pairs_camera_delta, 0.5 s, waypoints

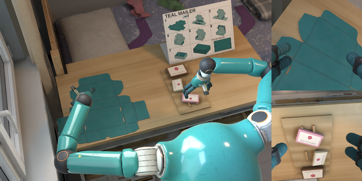R 296 9 1800, -7 50 86, -96 21 -20, 88, tips 0 -54 146, 12 51 147, -12 51 147. L -267 33 1859, -16 -7 99, 76 -64 7, 83, tips 0 54 146, 12 -46 147, -12 -46 147. Base. Camera 2374, -3 -64 -76

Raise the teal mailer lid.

R: position x=-126 y=+10 z=+56 rotation rx=+8.5 ry=-4.6 rz=+3.1 grip=-9 thumb thumb_x=+0 thumb_y=+2 thumb_z=+0 index index_x=+0 index_y=-1 index_z=+0 middle middle_x=+0 middle_y=-1 middle_z=+0 | L: position x=-31 y=+11 z=+20 rotation rx=+0.0 ry=-0.3 rz=-0.4 grip=-15 thumb thumb_x=+0 thumb_y=-5 thumb_z=+0 index index_x=+0 index_y=+6 index_z=+0 middle middle_x=+0 middle_y=+6 middle_z=+0 | base forward=+0 left=+0 turn_left=+0.0
